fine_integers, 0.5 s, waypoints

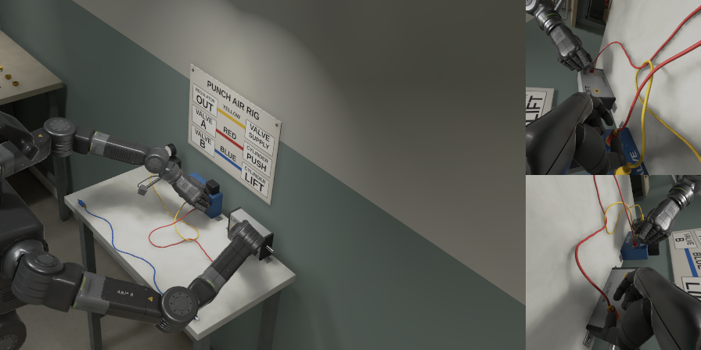R 693 -233 51, 60 -1 -80, 1 100 -1, 10, tips 17 29 106, 18 65 108, 6 43 74, -10 40 66, -22 39 60. L 687 7 52, 57 1 -82, -2 100 0, 10, tips 18 -29 106, 18 -65 107, 6 -44 74, -10 -40 65, -21 -39 59. Base. Camera -330 -1275 1400, 57 57 -59, 75 -65 10
69335,-23327,5142,48,24919,-106,992,1725,2939,10638,1761,6520,10800,576,4341,7382,-986,4040,6629,-2162,3916,5967,68727,722,5198,-285,25316,84,1049,1760,-2880,10639,1762,-6495,10747,646,-4362,7381,-1019,-4045,6529,-2139,-3894,5943,0,0,0

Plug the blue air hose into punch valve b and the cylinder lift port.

59597,-26213,8063,7062,23995,-2494,1039,1729,2904,10693,1753,6520,10793,567,4385,7346,-987,4042,6639,-2145,3917,5975,58641,10576,8024,-7470,24217,2509,1040,1762,-2858,10641,1776,-6502,10728,569,-4383,7396,-1026,-4050,6514,-2076,-3862,5982,1,1,0
